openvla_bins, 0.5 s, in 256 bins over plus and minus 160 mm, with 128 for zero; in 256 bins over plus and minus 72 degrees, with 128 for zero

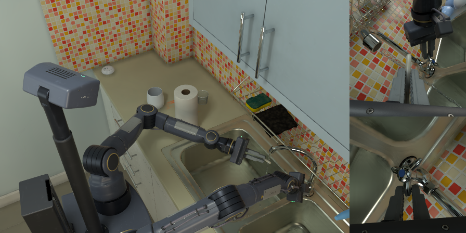R 529 300 1521, 63 28 72, 17 -96 23, 12. L 359 173 1544, 90 33 -28, -28 94 20, 8. Base. Camera 1339, -4 -73 -68

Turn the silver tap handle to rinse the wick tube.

128 128 128 128 128 128 0 126 125 134 128 128 128 0 128 128 128
